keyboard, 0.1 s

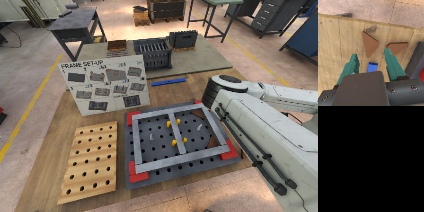R 505 490 124, 0 100 0, -87 0 -50, 55. Base. Head -12 55. Camera 542, 0 82 57, 100 0 0

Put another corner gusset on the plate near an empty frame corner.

> f11 w1 e1
